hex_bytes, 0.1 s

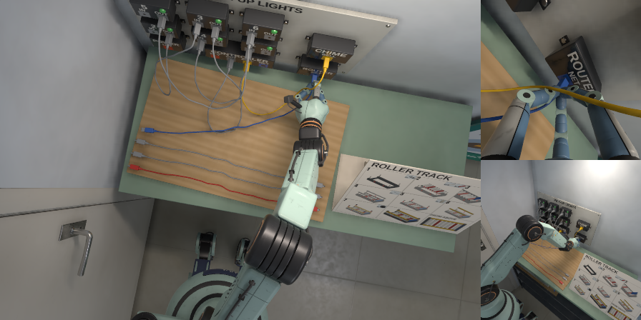R 245 1036 306, 17 47 86, 89 -45 7, 0, tips 0 -8 145, 4 3 143, -9 6 146. Base. Camera 2015, 2 100 8, 100 -2 0

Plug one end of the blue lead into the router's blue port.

805808816800800800FF68007D88238238188297D081D82D800800800
